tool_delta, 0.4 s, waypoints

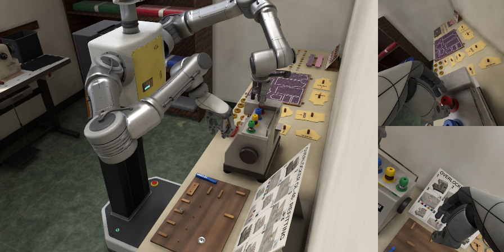R 76 602 867, 0 100 0, 90 0 -43, 25, tips 15 30 135, 26 71 136, 7 71 135, -11 43 71. L 263 614 1088, 0 100 0, -18 0 -98, 26, tips 15 -29 134, 26 -71 135, 7 -71 135, -11 -44 71. Base. Camera 894, -2 55 83, 100 4 0

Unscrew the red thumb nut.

R500500500500500500499t500500499i500500500m500501500r500500501 L501499499501500603500t500500500m500500500r500500499 B500500500
